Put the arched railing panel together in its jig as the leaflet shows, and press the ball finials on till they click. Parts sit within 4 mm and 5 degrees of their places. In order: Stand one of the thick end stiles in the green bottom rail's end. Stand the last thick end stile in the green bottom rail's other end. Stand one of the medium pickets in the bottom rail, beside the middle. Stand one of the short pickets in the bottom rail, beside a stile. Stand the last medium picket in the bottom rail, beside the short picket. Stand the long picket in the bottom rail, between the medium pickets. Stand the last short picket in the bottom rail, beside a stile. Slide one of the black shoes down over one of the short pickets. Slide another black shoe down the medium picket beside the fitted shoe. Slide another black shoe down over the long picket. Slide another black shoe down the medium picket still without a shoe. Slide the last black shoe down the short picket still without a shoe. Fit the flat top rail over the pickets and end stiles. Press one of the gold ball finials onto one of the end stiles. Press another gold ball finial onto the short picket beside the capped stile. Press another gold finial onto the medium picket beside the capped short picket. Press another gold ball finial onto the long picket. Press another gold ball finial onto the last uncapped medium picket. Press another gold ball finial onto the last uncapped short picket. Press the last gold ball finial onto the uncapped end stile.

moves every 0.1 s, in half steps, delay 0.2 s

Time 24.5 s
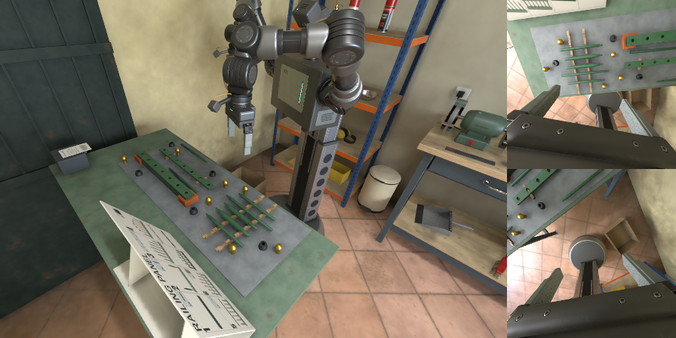C536 R484592538500600500456500590110e489495599 L494597414500600500455500590110e557519416

hold
R500496500 L500496500
R500486500e500488500 L500486500e500488500
R500474500e500472500 L500474500e500472500
R501460502e499458498 L501460502e500458500
R501450502e501452502 L501448502e501452502
R500440500e504450505 L501440502e501448504
R500444500e503452503 L500444500e500450503
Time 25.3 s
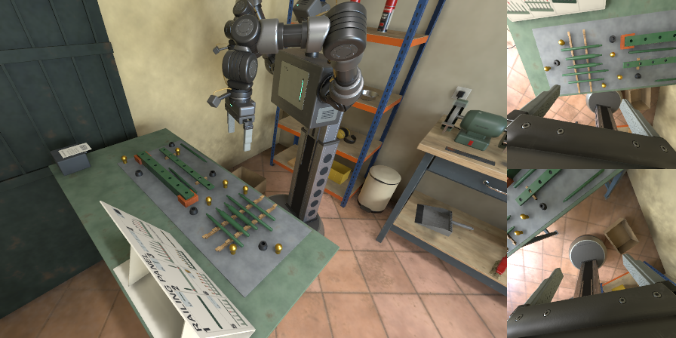C536 R484587538500600500456500590110e490491600 L494592414500600500455500590110e557515416

R500452500e500454500 L500452500e500454500
R500456500e500454500 L500456500e500454500
R500456500e502454499 L500456500e500454500
R500454500e500454500 L500454500e500454500
R501452502e500452500 L500452500e500454500
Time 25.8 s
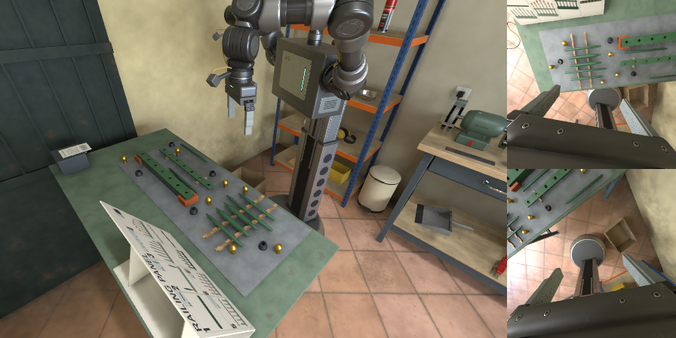C536 R484574538500600500456500590110e490479600 L495579414500600500455500589110e557503417

R501454502e499454498 L500454500e500454500
R500454500e500454500 L500454500e500454500
R500454500e500454500 L500454500e500454500
R500454500e500454500 L500454500e500454500
R500456500e499454498 L500454500e500454500
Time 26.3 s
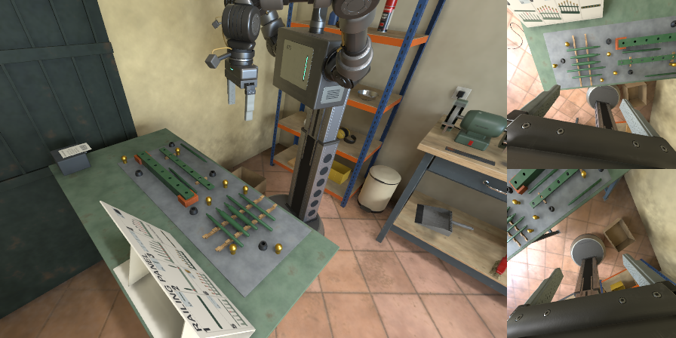C536 R484563538500600500456500590110e490468600 L494568414500600500455500590110e557491417

R500460500e497456497 L501460502e500458497
R500468500e495458494 L501468502e500462494
R500482500e495474497 L500482500e499476496
hold
hold
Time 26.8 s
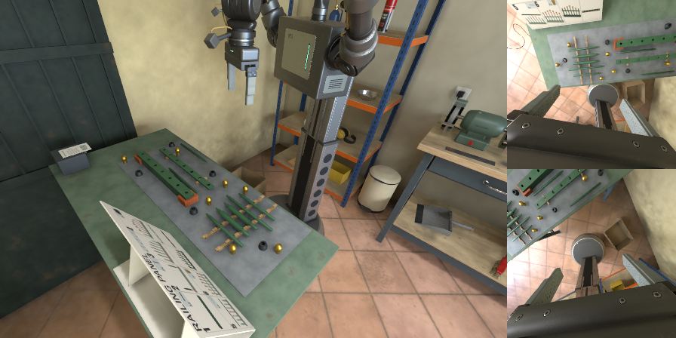C536 R484553538500600500455500590110e490457600 L495558414500600500455500590110e557481416

R500498500
hold
hold
B500500501
B503500506
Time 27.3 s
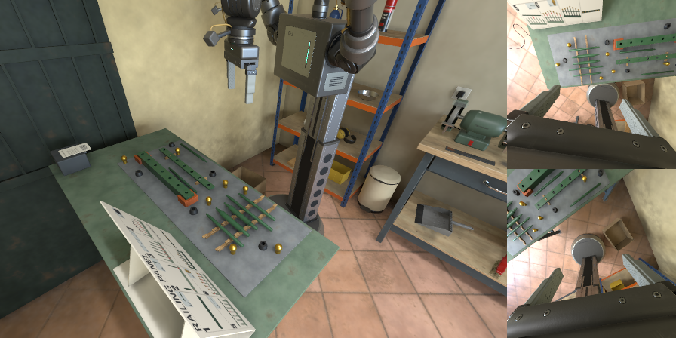C536 R484552538500600500456500590110e489456599 L494557414500600500455500590110e557480416

L500500500 B507500515
B512500527
B517501538
L499504493 B522501547
R499500493 L502502493 B525501554
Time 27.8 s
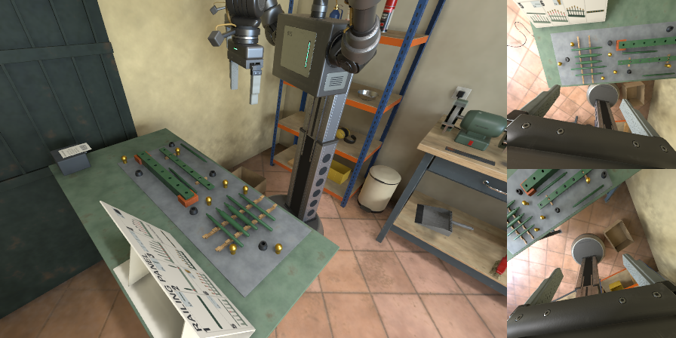C536 R483552534500600500452500588110e485455595 L498557410500600500452500588110e560480414

R500500494 B529502562
B532502570
L503500497 B534502574
B536503578
B536503580
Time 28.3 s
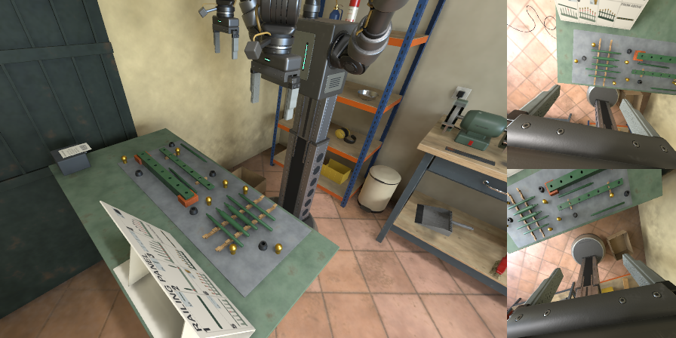C536 R476552509500600500437500577110e465455566 L514557390500600500436500577110e577480405

B538503582
L503500500 B537503580
B537503579
B534503574
B532502569
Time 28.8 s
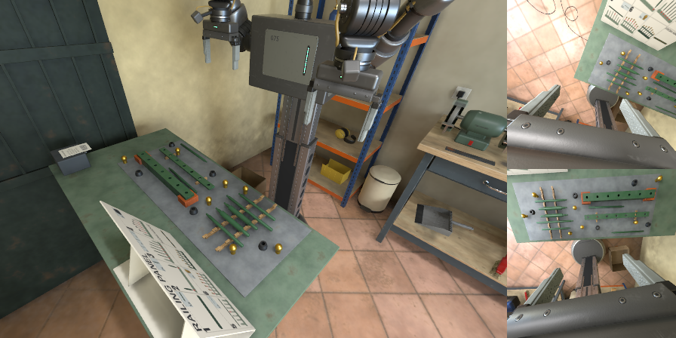C536 R477552465500600500415500553110e449455520 L551557365500600500415500553110e603480399

B530502564
B527502557
L498498501 B523502550
B518501539
B513501529
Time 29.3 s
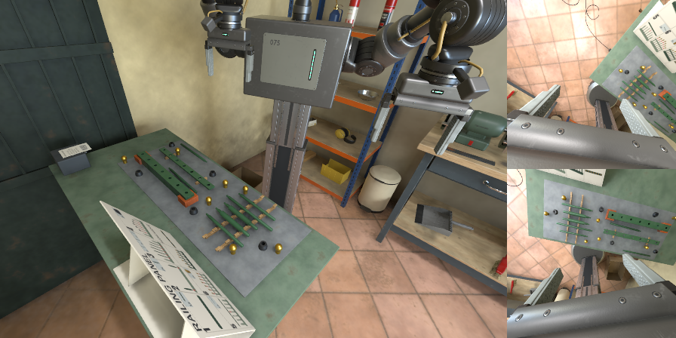C536 R487552432500600500405500530110e446455479 L584557354500600500405500530110e626480400

R497498505 L497498505 B508501519
L495496507 B504501509
B501501499
B500501492
L497500500 B500501485
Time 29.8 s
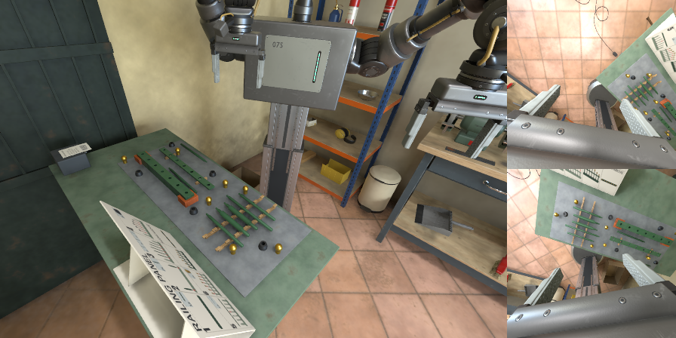C536 R493552421500600500402500521110e448455463 L596557352500600500402500521110e633480402

B500501478
R497500500 L497500497 B500501471
B500501464
L497498503 B500501457
B500501451
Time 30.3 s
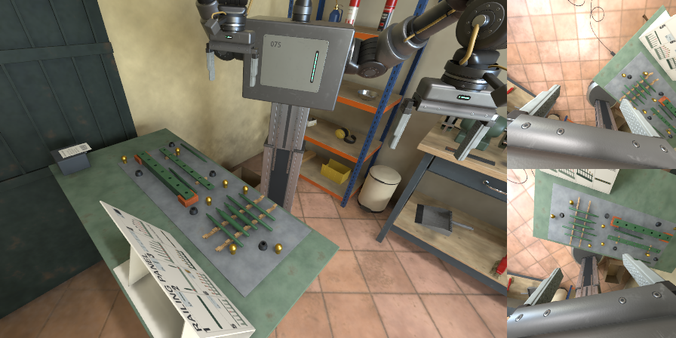C536 R487552424500600500404500527110e445455470 L586557349500600500404500527110e627480396

L497498503 B500501446
L497500500 B500501440
B500501434
R498500501 B500501430
B500501426
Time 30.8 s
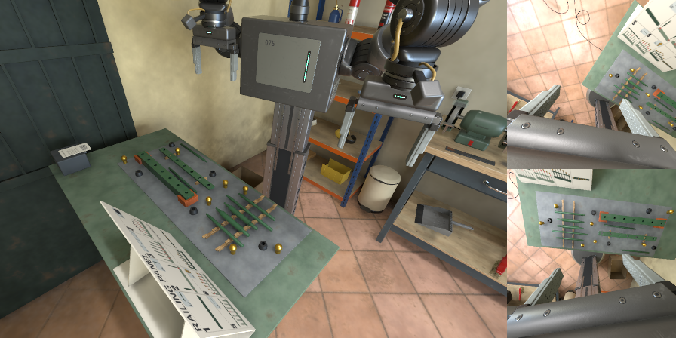C536 R474552437500600500410500545110e441455489 L557557344500600500410500544110e605480383

R498500504 B501501423
B501501421
B501501417
B501501417
B501501414
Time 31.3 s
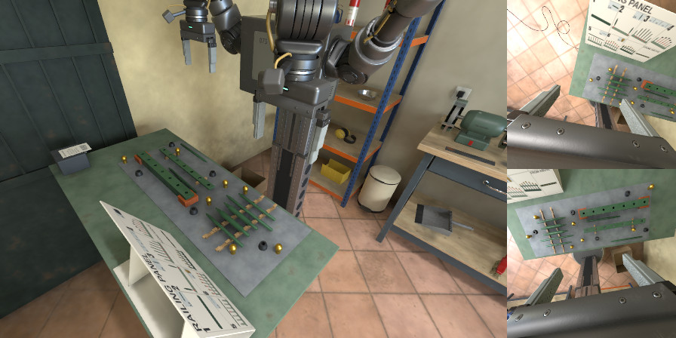C536 R459552459500600500426500567110e441456518 L513557347500600500426500567110e571480372

L500498503 B501501413
B501501414
L500498503 B501501413
B501501415
B501501416
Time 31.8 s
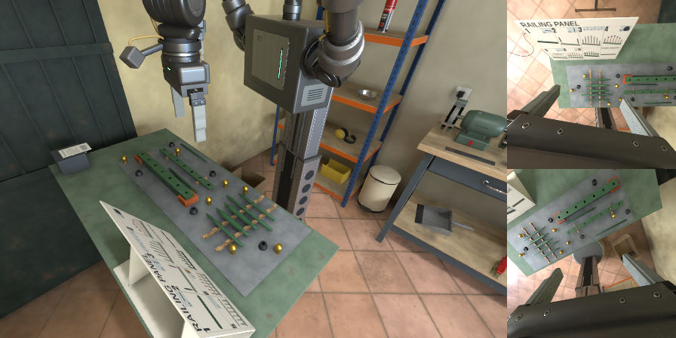C536 R450552488500600500451500587110e452456550 L466557365500600500451500587110e529480370

B501501418
B501501421
B501501424
B501501427
L502500499 B501501432
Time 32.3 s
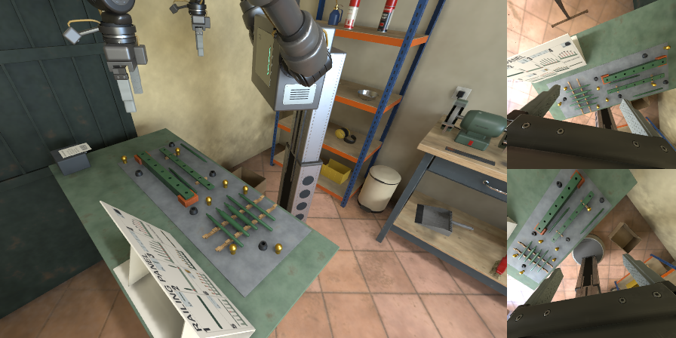C536 R450552518500600500479500598110e471456576 L429557395500600500479500598110e490480382

B501501437
B501501441
B501501448
B501502453
R500500497 B501502458
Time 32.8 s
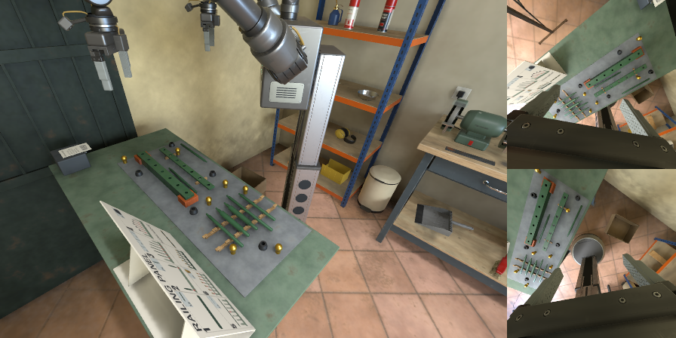C536 R457552541500600500504500600110e491456592 L406557427500600500504500600110e462480399

L503500497 B501502464
B501502472
B501502479
L500498497 B501502486
L500498494 B501502493
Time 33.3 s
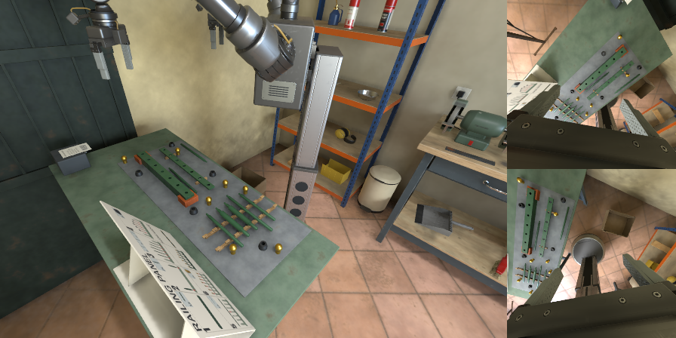C536 R463552554500600500518500598110e505456599 L397557448500600500518500598110e448480412

hold
hold
R499500498
hold
R500500500
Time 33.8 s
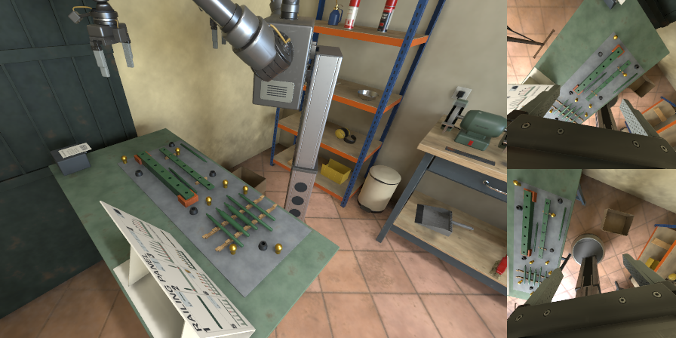C536 R465552555500600500521500598110e507456600 L396557452500600500521500598110e446480414

hold
hold
L513516494499502498500 B500500500
L527534485497504497500
L546558473496508495500
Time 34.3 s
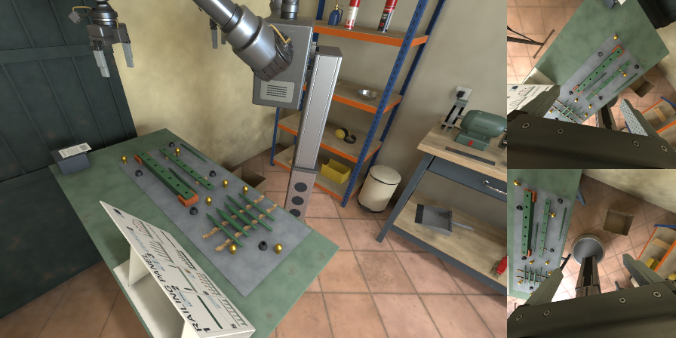C536 R465552555500600500521500598110e507456600 L396557452500600500521500598110e446480414

L558574466495512494500
L566590460493514492500
L571594459492514491500e497538454
L572594461494512490500e496538459
L574594460494512490500e494542463
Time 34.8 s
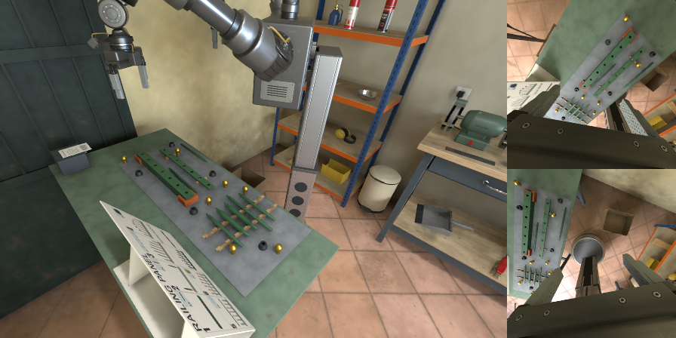C536 R465552555500600500521500598110e507456600 L407571445504600496528503596110e445486404

L574594460495514491500e492548464
L574594460495514491460e490558464
L574592460495514491460e486564469
L572594458494512490460e484576469
L572594458494514490460e485582468
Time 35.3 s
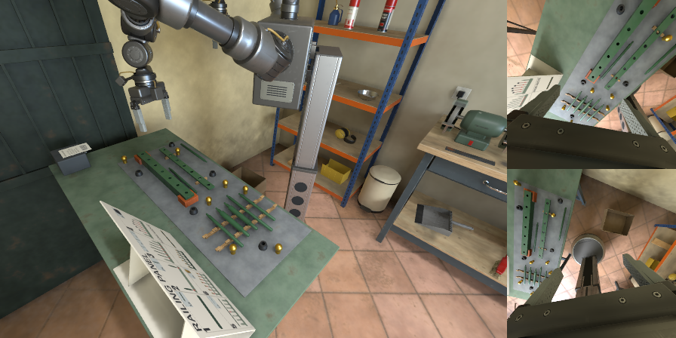C536 R465552555500600500521500598110e507456600 L426597435511599489540505591110e444497395

L574594460494514490460
L574590460495514491460
L578588458494512490471e493580477
L578586456495512488500e500588473
L580586454495512488500e501584480
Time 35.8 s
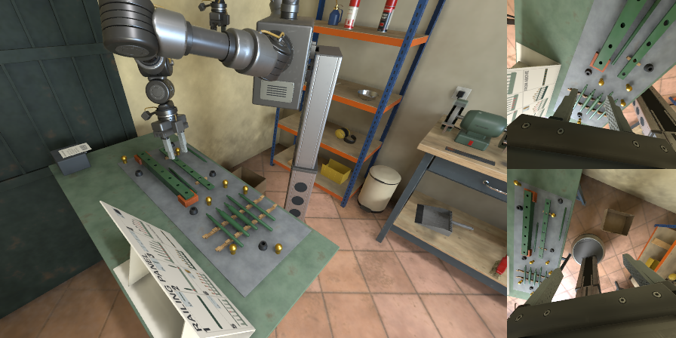C536 R465552555500600500521500598110e507455600 L444620425518597482551506586043e440516389

L580584454496514490500e504576483
L584582453496514490500e510584478
L588576452496514490500e523588472
L593568451495512488500
L597554447495512488500e536572466
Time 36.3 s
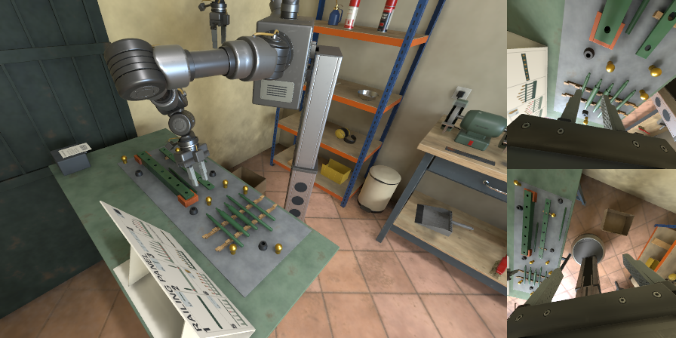C536 R465552555500600500521500598110e507455600 L464641413525594476561504579035e441536383

L599546446496512490500
L593542448498510491500
L577540457498508491500e548550463
L547540469
L527536482
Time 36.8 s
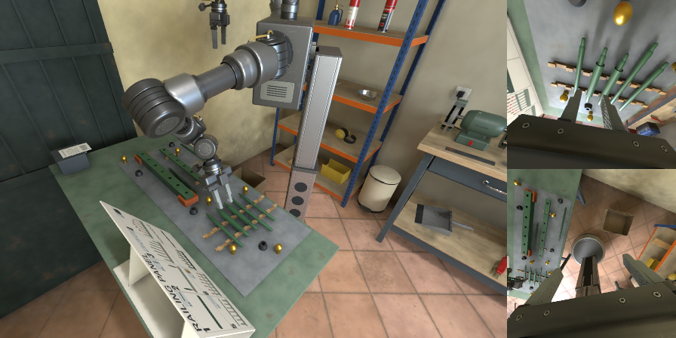C536 R465552555500600500521500598110e507456600 L487654401530591471568501573035e449554376

L509522492e514518495
L502508499
hold
hold
hold
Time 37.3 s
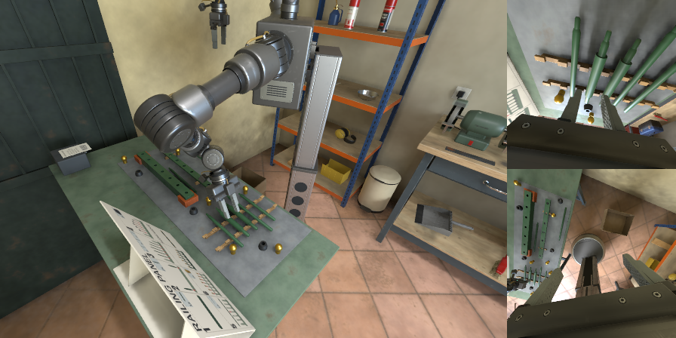C536 R465552555500600500521500598110e507455600 L491659397531590470569500572035e455560372

L503512497
L505524496e512518495
L508536493e519528494
L511542491e522530492
L512540489e520526493
L511534491e519522494
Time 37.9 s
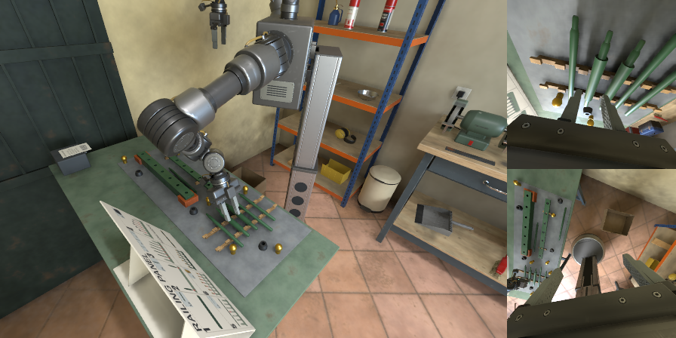C536 R465552555500600500521500598110e507456600 L492663397532590470569500572035e457563371

L508526493e516516494
L503520495
L502512499
L502504499
hold
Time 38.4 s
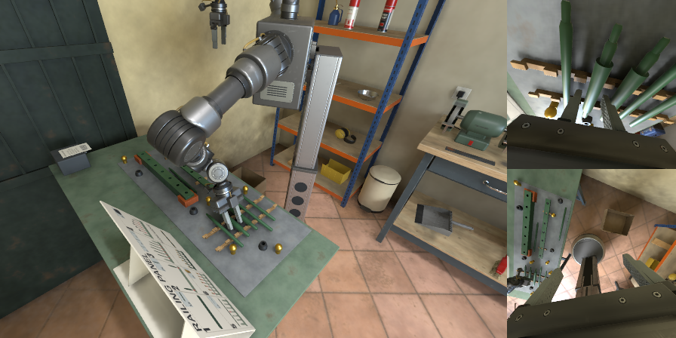C536 R465552555500600500521500598110e507455600 L494671395532590470569500572035e461569370

L500498500500502500465
hold
hold
hold
hold
